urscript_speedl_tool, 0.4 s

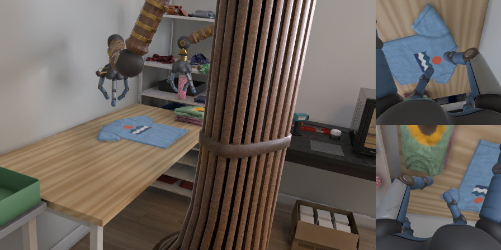R -8 438 2017, 0 100 0, -82 0 -57, 40, tips 0 -30 179, 146 0 158, 0 29 179, -146 0 157. L -350 437 1672, -4 99 11, -98 -2 -21, 40, tips 0 30 179, 145 0 158, 0 -30 179, -146 0 157. Base. Camera 1427, 3 32 95, 100 -9 0

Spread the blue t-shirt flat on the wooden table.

speedl(in_tool([0.000, 0.000, 0.000, 0.00, 0.00, 0.00]), a=5) # right
rq_move(203) # right
set_thumb([0.000, 0.000, 0.000]) # right
set_index([0.000, 0.000, 0.000]) # right
set_middle([0.000, 0.000, 0.000]) # right
set_ring([0.000, 0.000, 0.000]) # right
speedl(in_tool([0.074, 0.036, 0.039, 0.01, 0.06, 0.00]), a=5) # left
rq_move(203) # left
set_thumb([0.000, 0.000, 0.000]) # left
set_index([0.000, 0.000, 0.000]) # left
set_middle([0.000, 0.000, 0.000]) # left
set_ring([0.000, 0.000, 0.000]) # left
set_base([0.000, 0.000, 0.000])
